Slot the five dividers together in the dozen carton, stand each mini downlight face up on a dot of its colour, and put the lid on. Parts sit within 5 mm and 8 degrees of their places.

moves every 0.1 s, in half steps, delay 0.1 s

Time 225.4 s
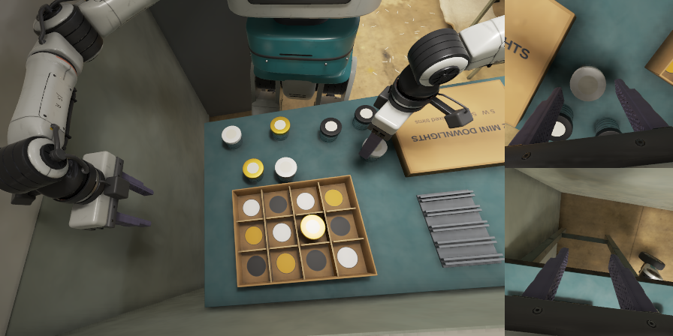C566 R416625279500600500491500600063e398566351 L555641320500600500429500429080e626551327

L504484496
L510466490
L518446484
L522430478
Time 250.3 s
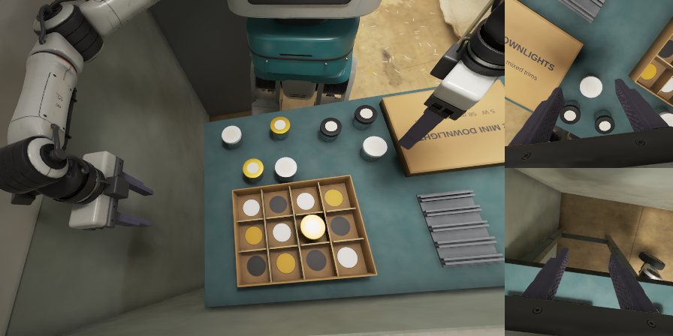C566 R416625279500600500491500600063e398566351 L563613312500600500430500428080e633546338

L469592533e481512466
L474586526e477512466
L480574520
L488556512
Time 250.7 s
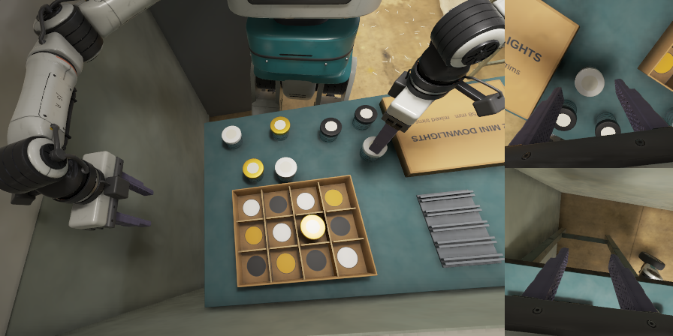C566 R416625279500600500491500600063e398566351 L557632318501600500429501429080e628547331

L494538506
L498520502
L500506500
hold
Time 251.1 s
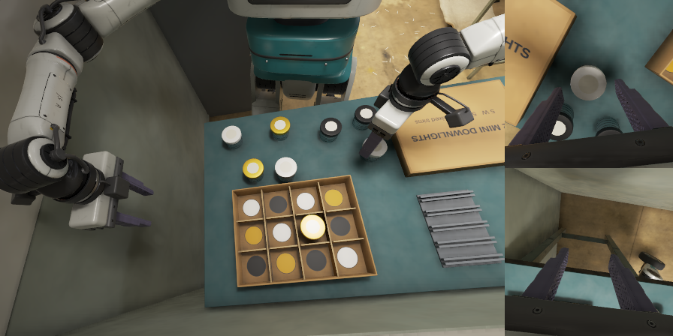C566 R416625279500600500491500600063e398566351 L555641320500600500429500429080e626550327

hold
L504484494
L510466490
L516446484
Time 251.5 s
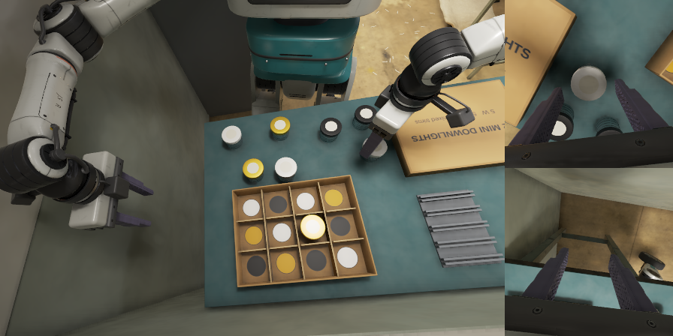C566 R416625279500600500491500600063e398566352 L555640320500600500429500429080e627550328

L522430478
L528414474
L530406471
L528412474
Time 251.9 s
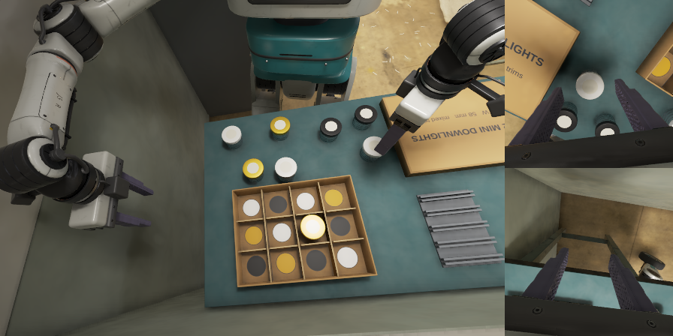C566 R416625279500600500491500600063e398566352 L560625315500600500429500429080e632548335

L524424476
L516444482
L510464488
L506484494
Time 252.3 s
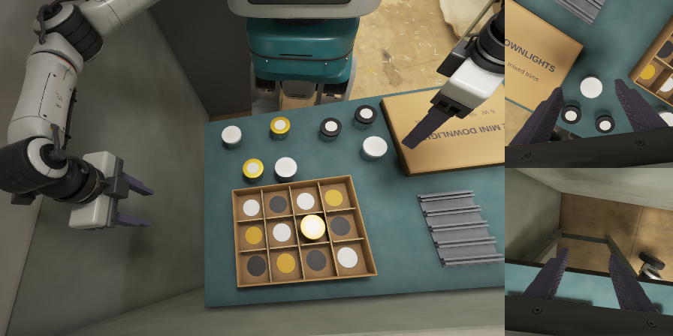C566 R416625279500600500491500600063e398566352 L565608310499600500429500429080e634547339

hold
L500500500
hold
L498502500
L494514504
L488532512e498496498
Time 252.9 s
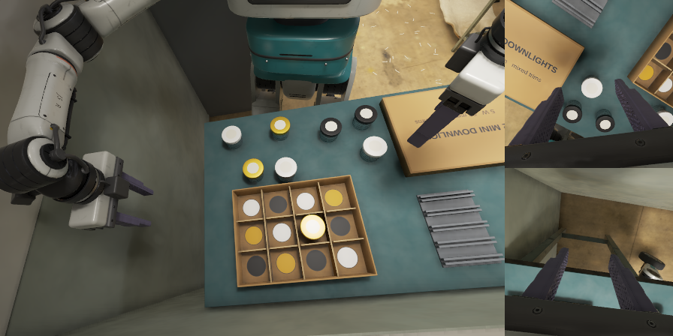C566 R416625279500600500491500600063e398566352 L565606309500600500429500429080e634546339

L480552520e496500492
L472570526
L469586531
L469592533
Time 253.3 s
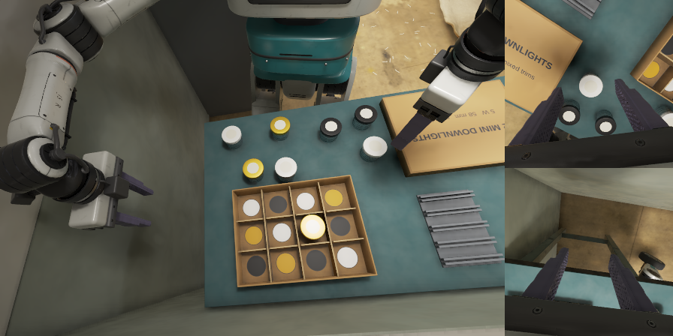C566 R416625279500600500491500600063e398566352 L561617313500600500429500429080e633547336

L474584528
L480574520e482510472
L488556510
L494538504
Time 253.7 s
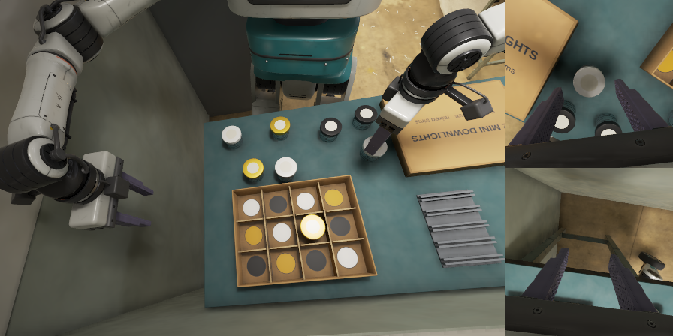C566 R416625279500600500491500600063e398566351 L556635319500600500430501429080e628550329

L498520502
hold
L500500500498500500500
hold
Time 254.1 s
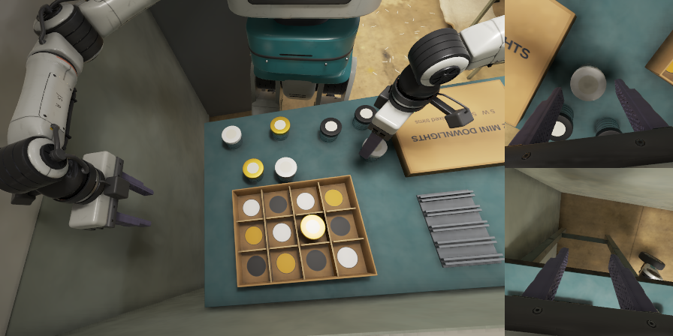C566 R416625279500600500491500600063e398566351 L555641320500600500429500429080e626551327

hold
L504484494
L510466490
L518446484
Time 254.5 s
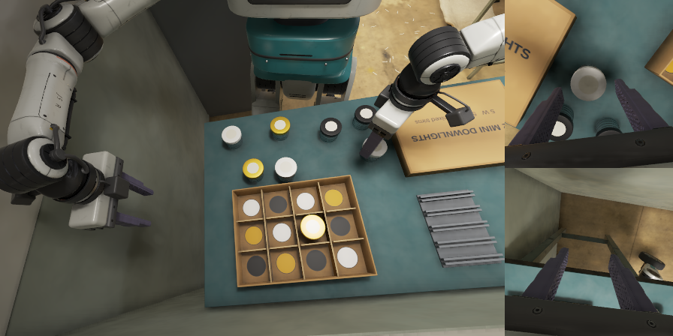C566 R416625279500600500491500600063e398566352 L555640319500600499429500429080e627551328

L522430478
L526414474
L530406471e519480534
L528412474
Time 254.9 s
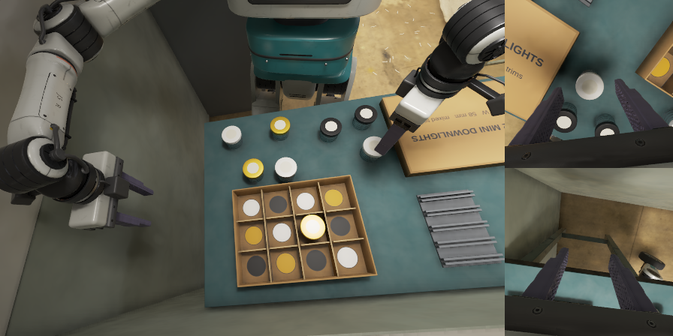C566 R416625279500600500491500600063e398566352 L560624315500600499430499429080e632549335

L524426478
L518446484
L512464488
L506482494
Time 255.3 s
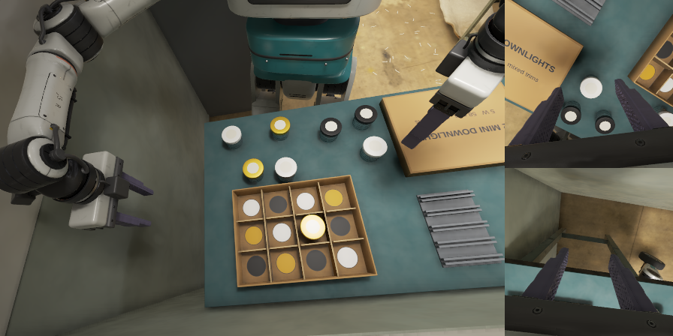C566 R416625279500600500491500600063e398566352 L565608310500600499429499429080e634546339

hold
L500500500
hold
L498502500
L494516504
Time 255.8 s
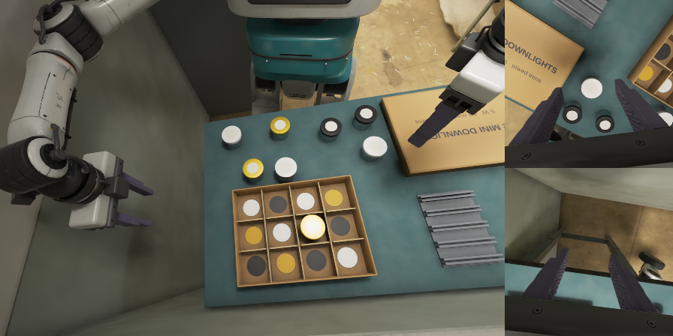C566 R416625279500600500491500600063e398566352 L566606309500600499429500429080e634546339

L488532512
L480552520
L472570526e490504482
L469586531e484504474
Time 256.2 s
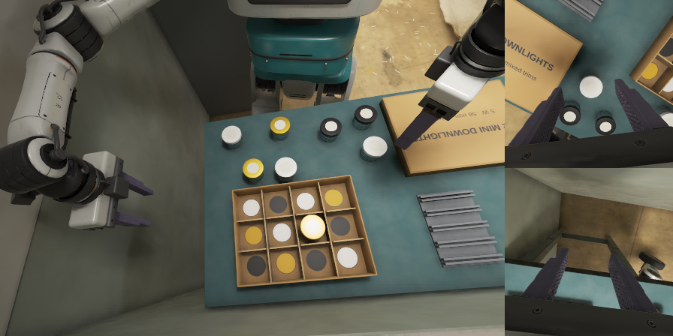C566 R416625279500600500491500600063e398566351 L562614313500600499430500429080e633547338

L467592533e477508466
L472586528e477514466
L480572520e481518470
L488556510e488516478
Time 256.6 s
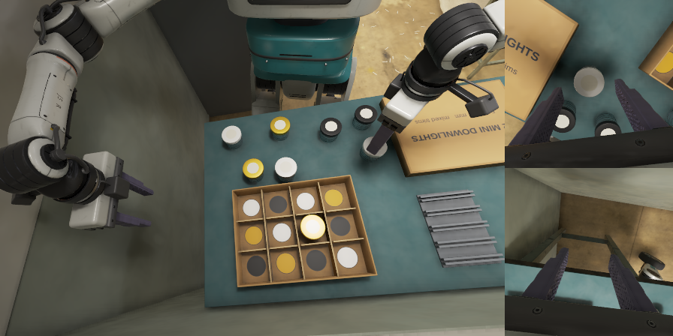C566 R416625279500600500491500600063e398566352 L556634319501600500430500429080e628548331

L496540504e494510488
L498520500
hold
hold
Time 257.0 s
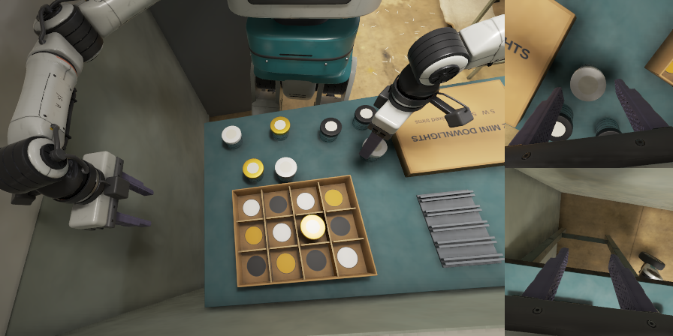C566 R416625279500600500491500600063e398566351 L555641320500600500430500429080e626551327

hold
hold
L504484496
L510466490
L518448484
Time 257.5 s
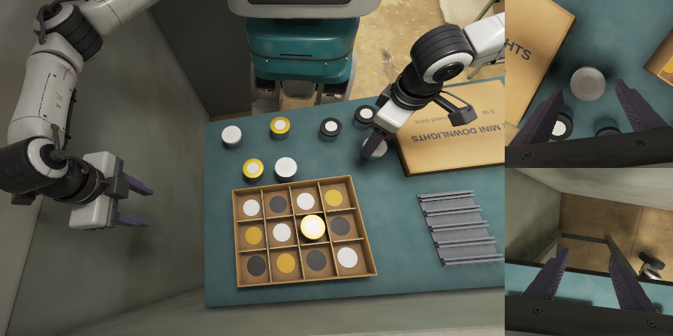C566 R416625279500600500491500600063e398566352 L555638319500600499429500429080e627550328

L522430480502500500500
L526414474
L530406471e521482534
L528412474
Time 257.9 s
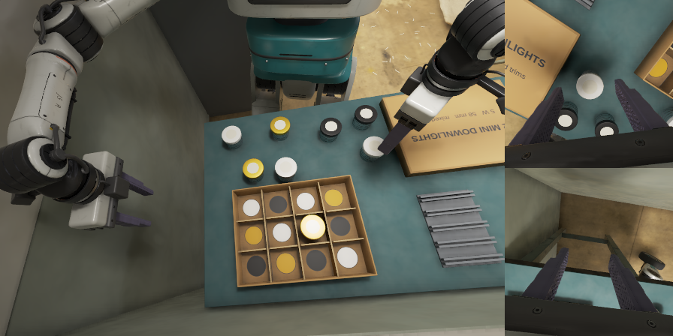C566 R416625279500600500491500600063e398566352 L560622314500600500429500429080e632549335

L524424478
L518446482
L512464488
L506482494
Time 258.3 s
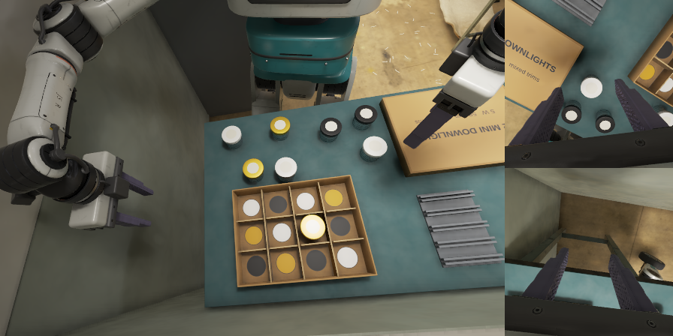C566 R416625279500600500491500600063e398566352 L565607310500600500429500429080e634546339

hold
hold
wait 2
L494516506
L486532512
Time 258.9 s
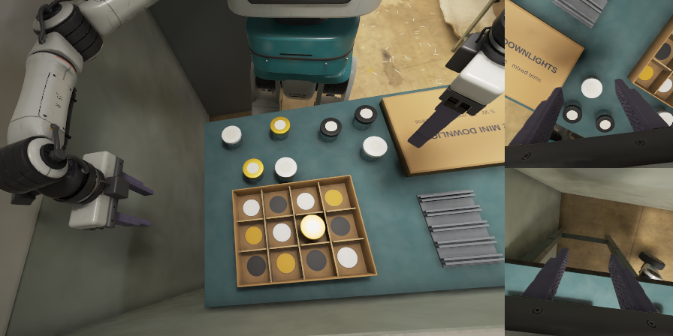C566 R416625279500600500491500600063e398566352 L566606309500600500429500429080e634545339

L480552520
L472570526e490504484
L469586531e484504476
L469592533e479510468
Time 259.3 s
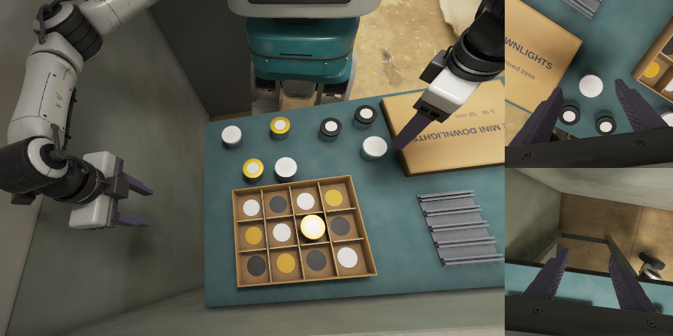C566 R416625279500600500491500600063e398566352 L561617313500600500429500429080e632546336

L472586528e481514466
L480574520e477514468
L488556510
L494538504
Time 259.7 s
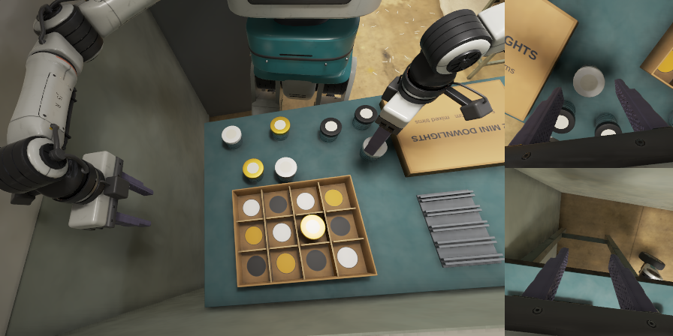C566 R416625279500600500491500600063e398566351 L556636319501600500429501429080e627549329

L498520502
hold
hold
hold
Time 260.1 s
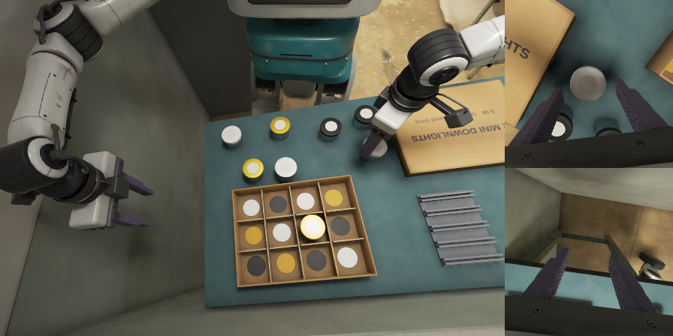C566 R416625279500600500491500600063e398566351 L555641320500600500430500429080e626551327

L506484496
L510466490
L516446482
L522430478500498500500
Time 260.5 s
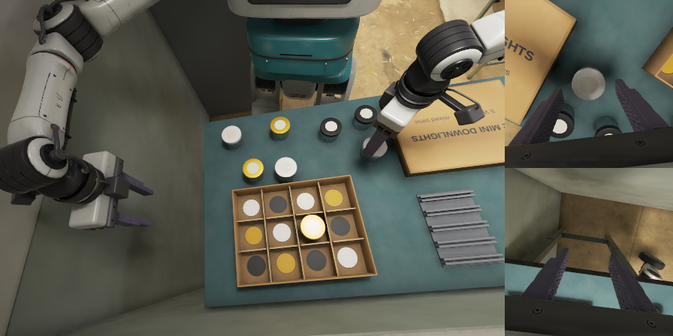C566 R416625279500600500491500600063e398566351 L556636318500600500429500429080e628550329

L528414474
L530406471e521484534
L528412474e512482526
L522424478e506482518
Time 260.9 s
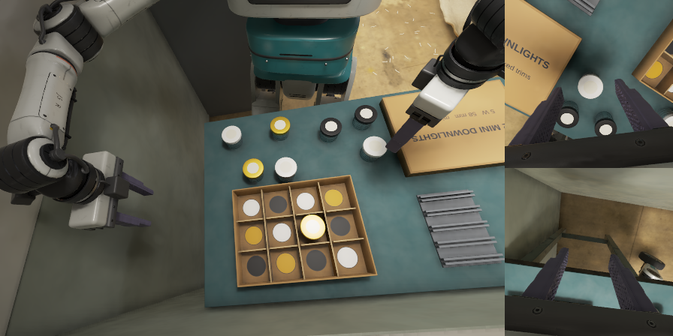C566 R416625279500600500491500600063e398566352 L562617313499600500430499428080e633548337

L516446482
L512464488
L508482494
hold
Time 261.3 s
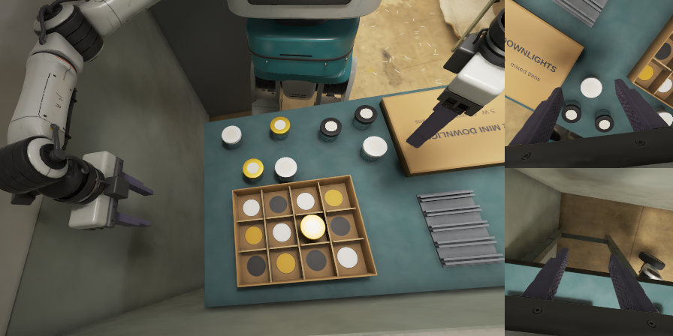C566 R416625279500600500491500600063e398566352 L565606309500600500430500429080e634545340

hold
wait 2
L494514506
L486532512
L478554518
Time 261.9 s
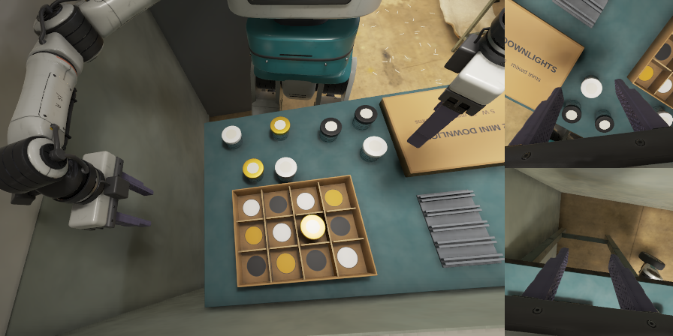C566 R416625279500600500491500600063e398566351 L565607310500600500430500428080e634545339

L472570526
L469584531e486506474
L469592533e479506468
L474586526e477510466
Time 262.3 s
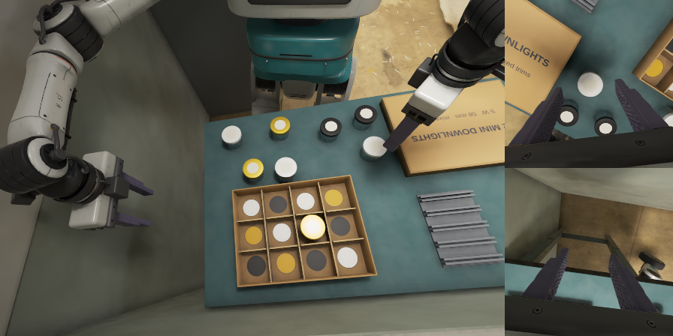C566 R416625279500600500491500600063e398566351 L559622315500600500430500428080e631547335

L480574520
L488556510
L494538506
L500520502
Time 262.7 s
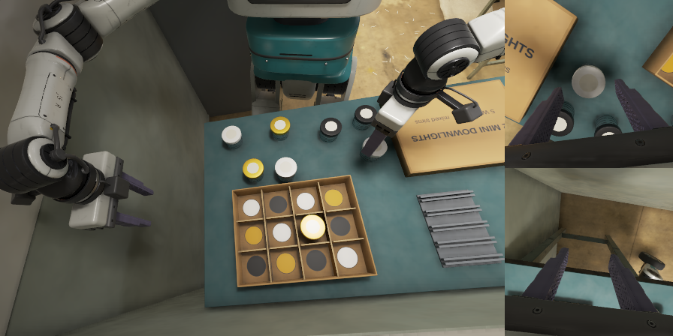C566 R416625279500600500491500600063e398566352 L555638320500600500430500429080e626549328

L500506500
hold
hold
hold
L504484496
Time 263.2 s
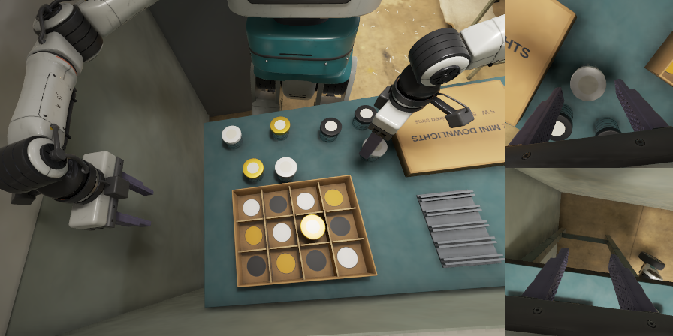C566 R416625279500600500491500600063e398566352 L555641320500600500430500429080e626551327

L510466490
L516446484
L522430478
L528414474e523482538
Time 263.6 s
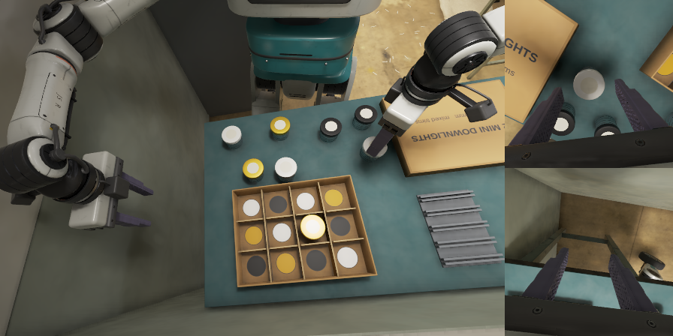C566 R416625279500600500491500600063e398566352 L557632317500600500430500429080e629549331

L530406471e521480536
L528412474
L524426478
L518446482
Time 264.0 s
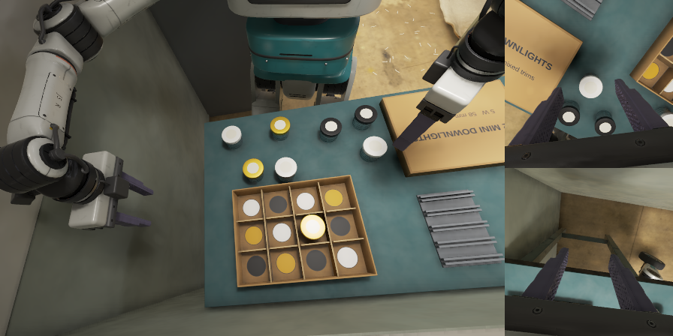C566 R416625279500600500491500600063e398566352 L563612312499600500430500429080e634546338

L512464488
L506482494
hold
hold
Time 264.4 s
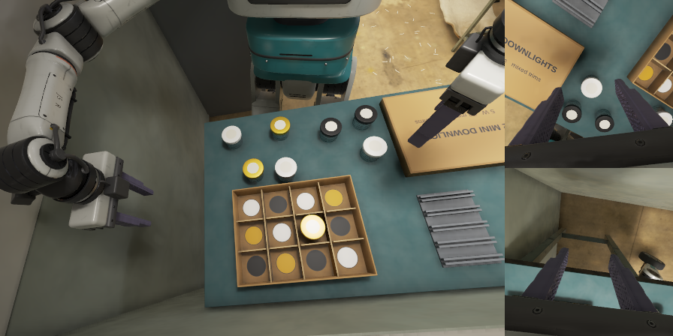C566 R416625279500600500491500600063e398566352 L566606309500600500430500429080e634545340

hold
L494516506
L486532512
L478554520
L472572526e490504482
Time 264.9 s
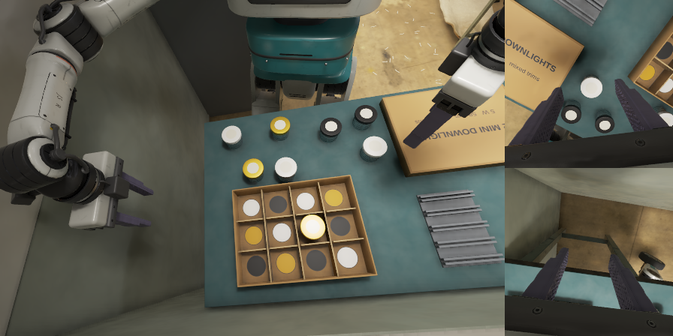C566 R416625279500600500491500600063e398566352 L564609311500600500430500429080e634546339

L471584531e484504476
L469590533e479508468
L472586526e479512466
L480574520500502502500e479514470
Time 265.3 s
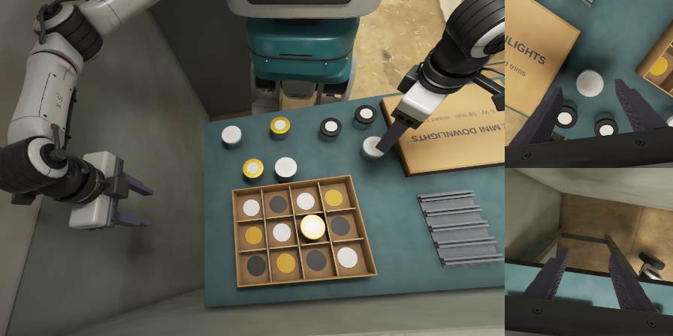C566 R416625279500600500491500600063e398566352 L558627317501600500430501428080e630547333

L488556512e486516478
L494538506e494522486
L498520500
hold
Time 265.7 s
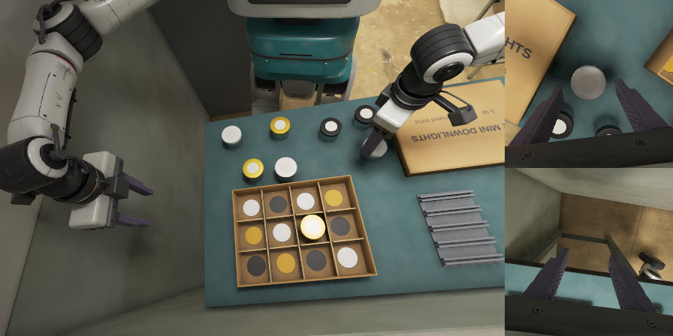C566 R416625279500600500491500600063e398566351 L555640320500600500429500429080e626550327

hold
hold
L506484496
L510468490
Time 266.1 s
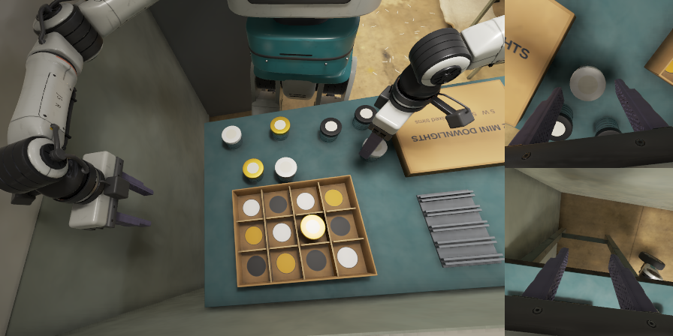C566 R416625279500600500491500600063e398566352 L555640320500600500429500429080e626551327

L516448484
L522430480
L528414474
L530406471
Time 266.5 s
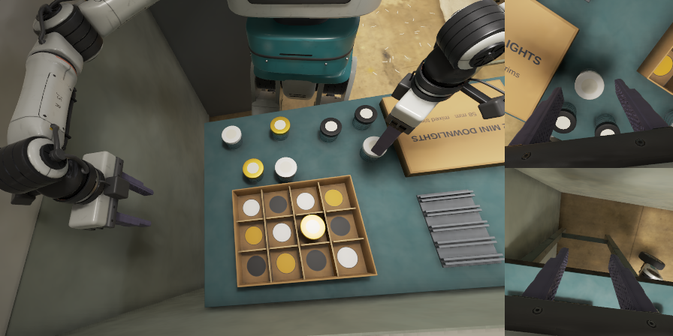C566 R416625279500600500491500600063e398566352 L559627316499600500430500429080e631550333

L528412474500500498500e510480524
L524424478
L518444482
L512464488
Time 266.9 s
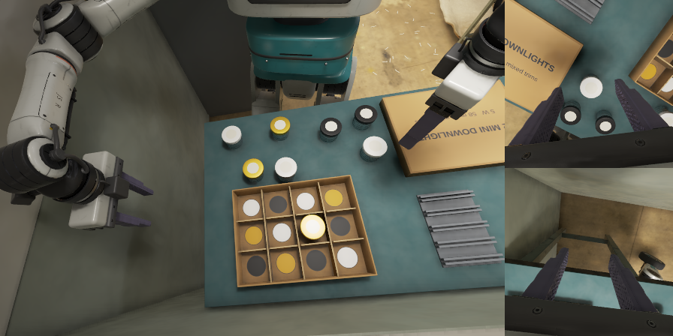C566 R416625279500600500491500600063e398566352 L564609310500600500429500429080e634547339

L504482494
hold
L500500498
hold
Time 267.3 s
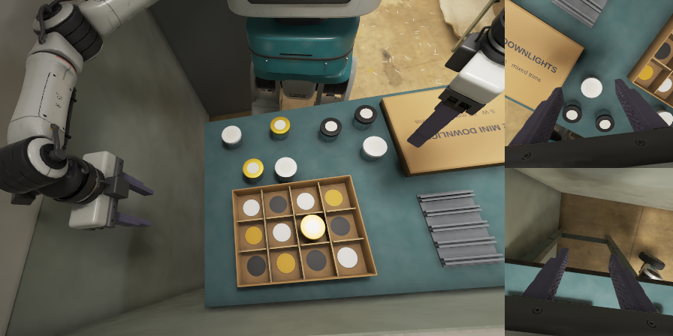C566 R416625279500600500491500600063e398566352 L565606309500600500429500429080e634546339

L500504500
L494516506
L488532512
L480552520
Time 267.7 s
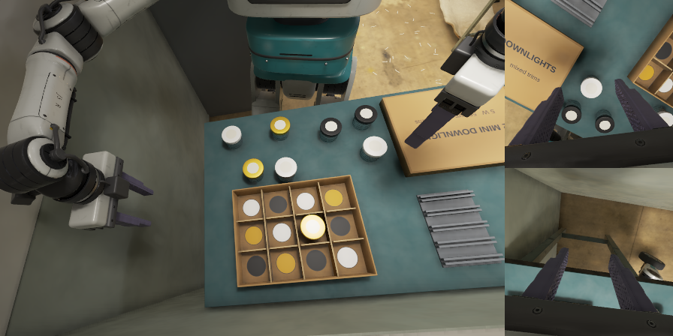C566 R416625279500600500491500600063e398566352 L565608310500600500430500429080e634546339

L472570526e490506482
L469584531e486506476
L469592533e479510468
L474586528e475514466
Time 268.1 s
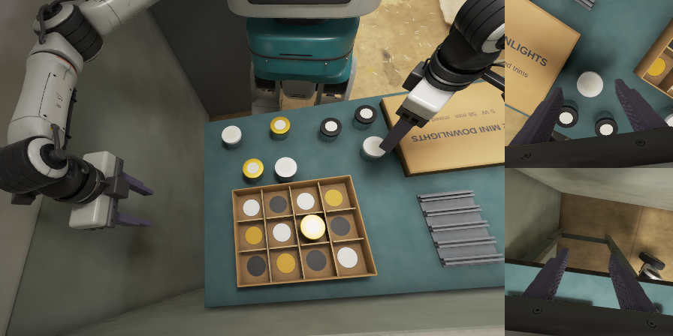C566 R416625279500600500491500600063e398566352 L559624316501600500430500429080e631547335

L480574520e479514470
L488556510
L494538504
L498520502
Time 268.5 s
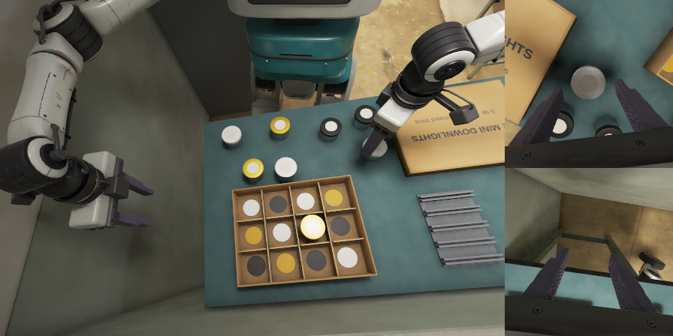C566 R416625279500600500491500600063e398566352 L555639320500600500429500429080e627550328

hold
hold
hold
L504484494
L510466490
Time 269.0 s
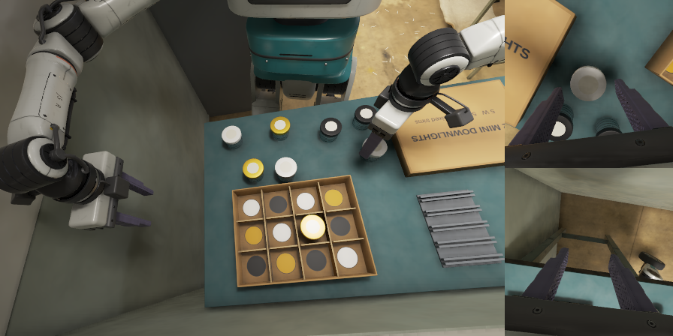C566 R416625279500600500491500600063e398566352 L555641320500600500429500429080e626551327

L518446484
L522430478
L526414474
L530406471e519482534
